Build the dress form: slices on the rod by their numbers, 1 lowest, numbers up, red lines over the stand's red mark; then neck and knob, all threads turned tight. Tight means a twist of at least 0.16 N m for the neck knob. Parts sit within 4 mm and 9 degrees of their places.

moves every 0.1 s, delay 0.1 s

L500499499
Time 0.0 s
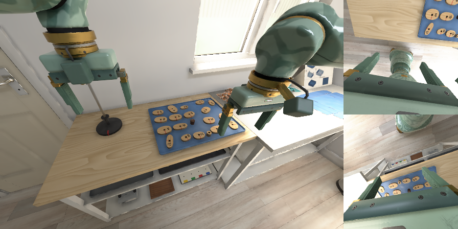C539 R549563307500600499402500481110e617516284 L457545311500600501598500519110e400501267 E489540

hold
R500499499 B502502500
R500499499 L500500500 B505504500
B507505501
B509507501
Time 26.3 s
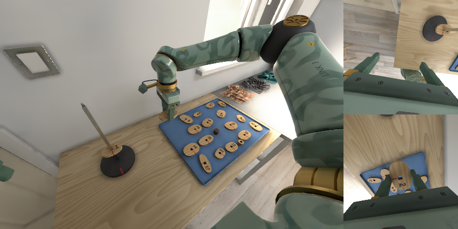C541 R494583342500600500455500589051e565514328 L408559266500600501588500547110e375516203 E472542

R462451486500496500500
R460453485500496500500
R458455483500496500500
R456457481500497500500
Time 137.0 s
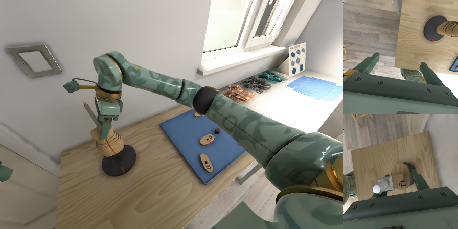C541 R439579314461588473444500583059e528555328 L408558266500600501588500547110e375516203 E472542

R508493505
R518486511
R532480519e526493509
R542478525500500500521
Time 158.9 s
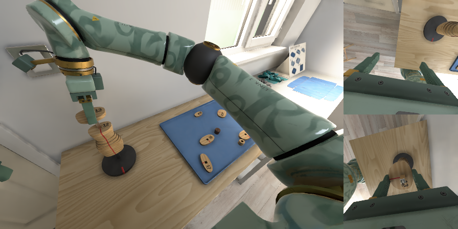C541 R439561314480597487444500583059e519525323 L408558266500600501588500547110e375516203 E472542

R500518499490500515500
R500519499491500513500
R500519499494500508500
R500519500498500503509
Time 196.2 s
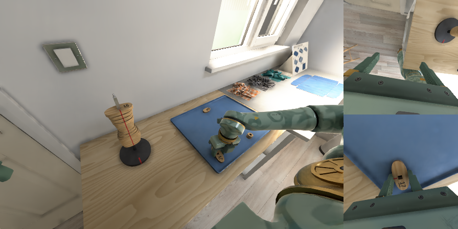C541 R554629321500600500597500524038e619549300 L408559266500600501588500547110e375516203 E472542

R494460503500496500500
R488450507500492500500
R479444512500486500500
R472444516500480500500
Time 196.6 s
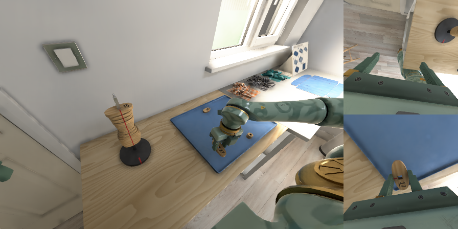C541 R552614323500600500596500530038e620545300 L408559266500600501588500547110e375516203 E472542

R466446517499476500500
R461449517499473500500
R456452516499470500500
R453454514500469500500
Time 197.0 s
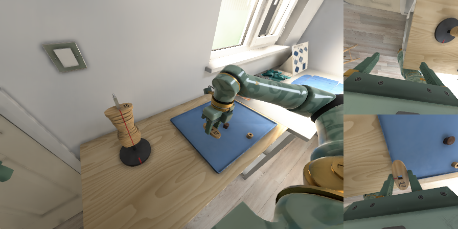C541 R539592330500600500581500559038e608551312 L408559266499600501588500547110e375516203 E472542

R450455511500468500500e449472535
R448458509500467500500e448465529
R446460506500466500500
R445463502500466501500
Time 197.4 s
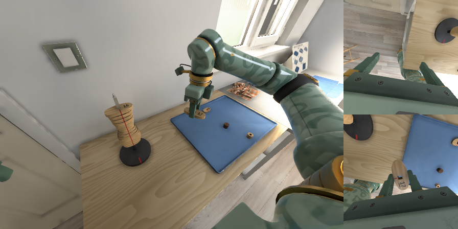C541 R519573335500600500546500589038e587542327 L408558266499600501588500547110e375516203 E472542

R443465499501466501500
R442467497501467501500
R441470494500469501500
R440472491500470501500
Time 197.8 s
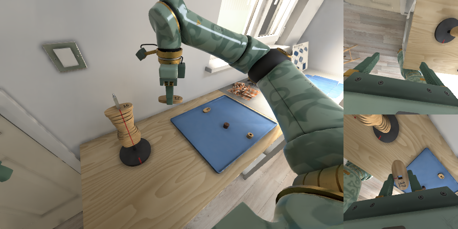C541 R495559335501600500498500600038e563528332 L408558266499600501588500547110e375516203 E472542

R440475488500472501500
R439477485501475501500e441479484
R441481482500479501500
R445485481500483501500
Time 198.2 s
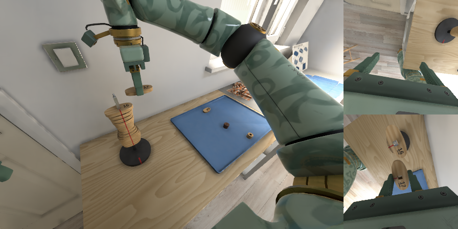C541 R470548331501600500459501591038e539516328 L408558266499600501588500547110e375516203 E472542

R456491483500490501500
R468495485
R480498490
R489500494
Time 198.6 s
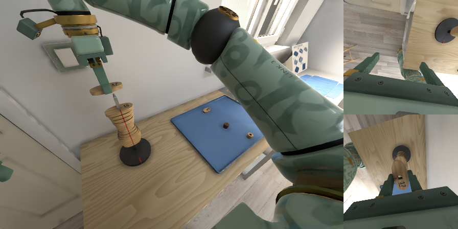C541 R452543324501600499445501584038e520511318 L408559266500600501588500547110e375516203 E472542

R495501497
hold
hold
hold
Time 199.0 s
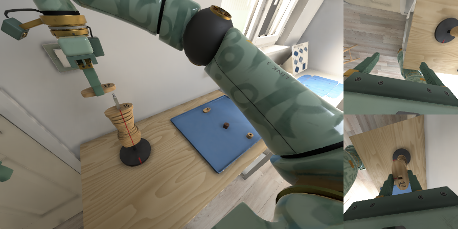C541 R448544322500600500445500584038e517511317 L408559266500600501588500547110e375516203 E472542

hold
hold
R501499499
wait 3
B500496500
B501484500
B503468500
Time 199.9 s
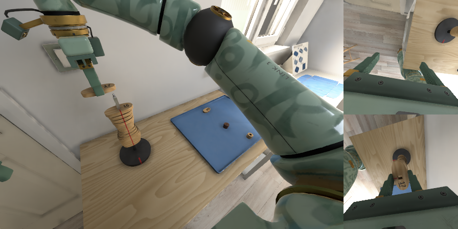C541 R449544322500600500445500584038e518511317 L408559266500600501588500547110e375516203 E472542

B504458500
B504458500
B503466500
B501482500
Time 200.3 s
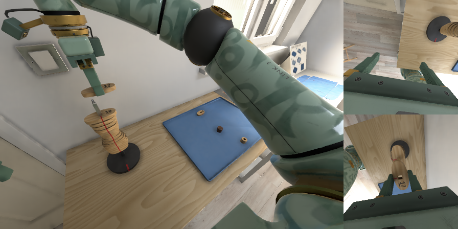C542 R449544322500600499445500584038e516511316 L408558266499600500588500547110e374516202 E472542

hold
hold
hold
hold
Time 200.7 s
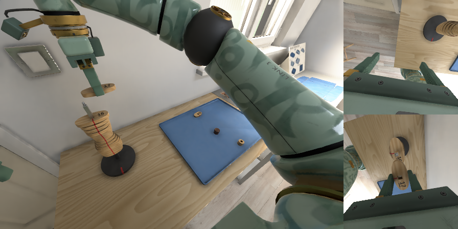C541 R449544322500600500445500584038e518511317 L408559266500600501588500547110e375516203 E472542

hold
hold
hold
hold
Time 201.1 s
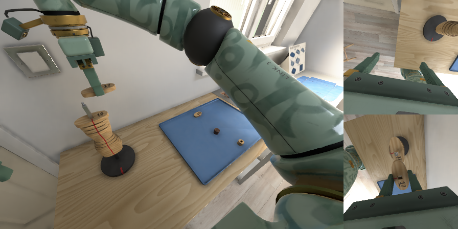C541 R449544322500600500445500584038e517511317 L408559266500600501588500547110e375516203 E472542

hold
hold
hold
R492499494
R484500489
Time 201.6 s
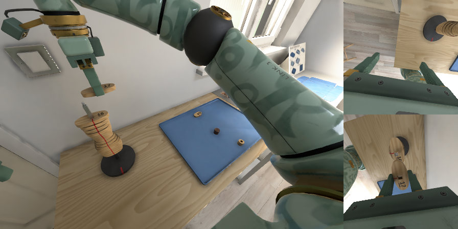C541 R448543322500600500445500584038e517511317 L408559266500600501588500547110e375516203 E472542

R477501485501499500500
R477503484
R483507488
R491512494
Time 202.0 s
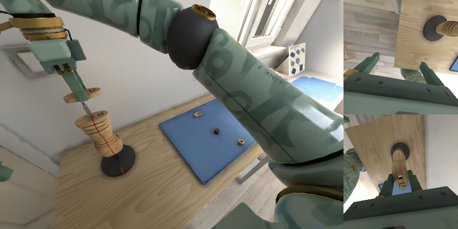C541 R439545316500600500445500583038e509511311 L408559266500600501588500547110e375516203 E472542

R497516498
R500518499
R500522500
R500526500
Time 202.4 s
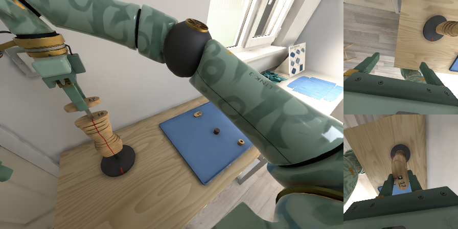C541 R438552315500600500445500583038e508515312 L408559266500600501588500547110e375516203 E472542

R501525500
R501520500500500500509
R501510500
hold
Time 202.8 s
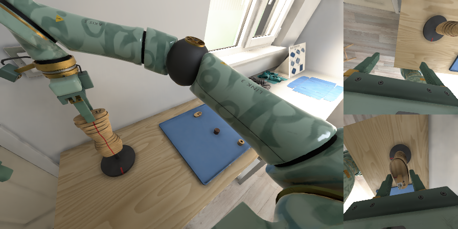C541 R438561315500600500445500583047e509521315 L408559266500600501588500547110e375516203 E472542

hold
R500500499
hold
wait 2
R509493505
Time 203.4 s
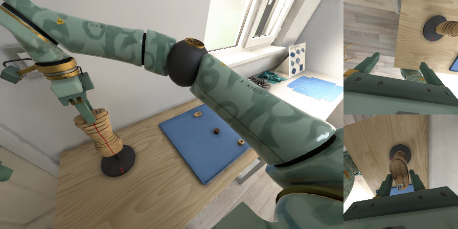C541 R438562315500600500445500583047e509522315 L408559266500600501588500547110e375516203 E472542

R519487511e516497511
R531483520
R541484527500500500495
R549492533
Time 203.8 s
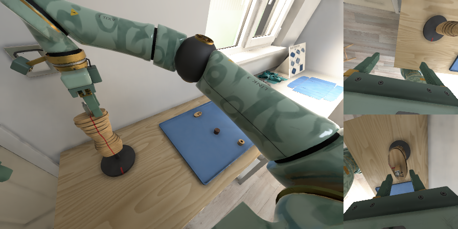C541 R445557320500600500445500583047e515520319 L408558266500600501588500547110e375516203 E472542

R553503536
R553512538500499499500
R552517537
R551522537499499499500e547518513
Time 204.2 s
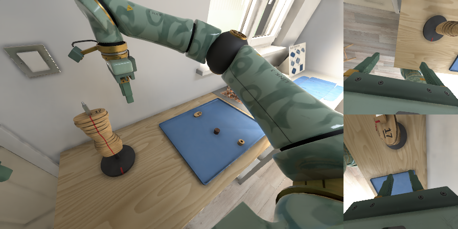C541 R465557335500600501444499583042e536520328 L408558266500600501588500547110e375516202 E472542

R551524536499499500500
R550527536500499500500
R548528535
R547530534500499499500
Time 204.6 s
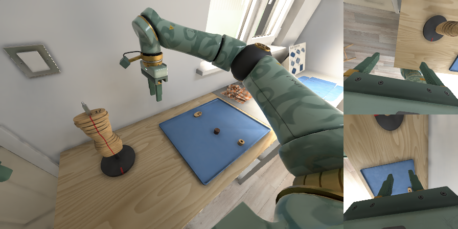C541 R486568350499600500443500582042e555528333 L408558266500600501588500547110e375516202 E472542

R547531534500498499500
R546533534
R546534533
R545535533500499500500
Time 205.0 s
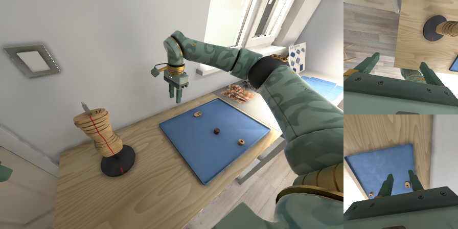C541 R506581365500600500441500581042e570534332 L408558266500600501588500547110e375516202 E472542

R544536532
R542538531501499499500
R541539530501499499500
R539540529501499500500
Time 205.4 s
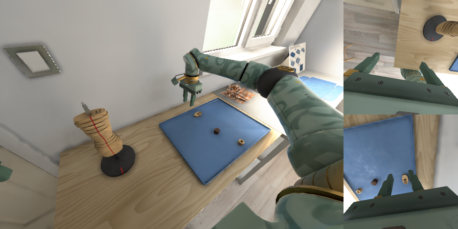C541 R524597378500600499440500580042e578541330 L408558266500600501588500547110e375516202 E472542

R535539526
R527533520
R518525514
R510516508
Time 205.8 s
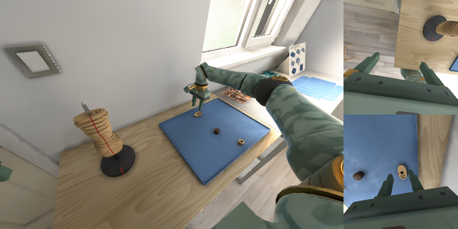C541 R539613389500600500439500579042e579548330 L408558266500600501588500547110e375516202 E472542

R505509504
R502503502
hold
hold
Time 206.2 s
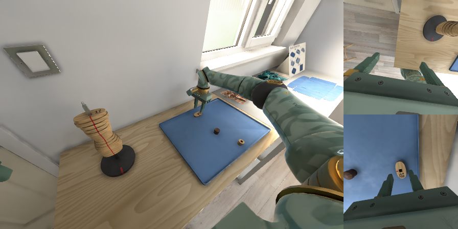C541 R542618392500600500439500579042e578551330 L408558266500600501588500547110e375516202 E472542

hold
hold
R502508500
R502518501500501500500
R502523501
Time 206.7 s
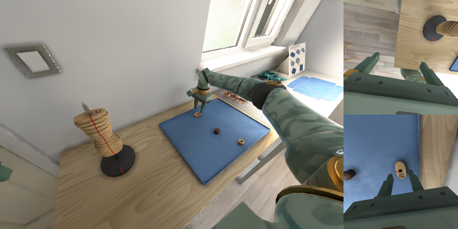C541 R542620392500600500439500580042e578551330 L408558266500600501588500547110e375516203 E472542

R501521500500501500500
R500516499
R500512499
R500506500
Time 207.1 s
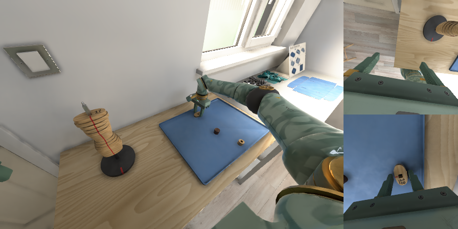C541 R542628392500600500441500580042e575556330 L408558266500600501588500547110e375516203 E472542

hold
hold
R500499500500500500489
hold
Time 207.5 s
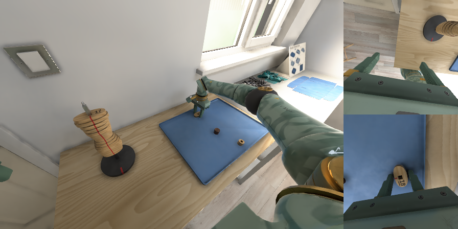C541 R542629392500600500440500580036e575557330 L408558266500600501588500547110e375516203 E472542

hold
hold
R500487499
R499474498
R493458494
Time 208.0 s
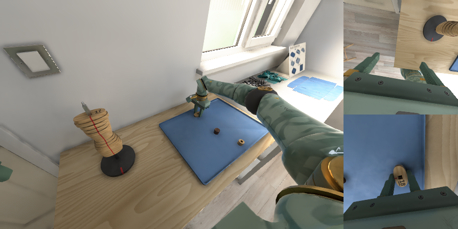C541 R542628392500600500440500580033e575556330 L408558266500600501588500547110e375516202 E472542

R486449489
R478444483500501500500
R471445477e504479500
R465447472
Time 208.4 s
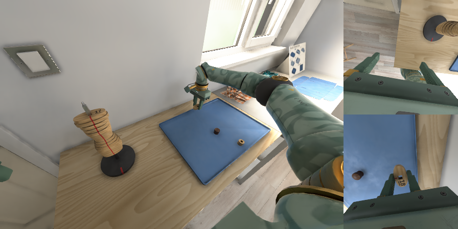C541 R537608388500600501441499581033e580546330 L408558266500600501588500547110e375516203 E472542

R461450470499501500500
R459453469
R458456468499501500500
R456458466
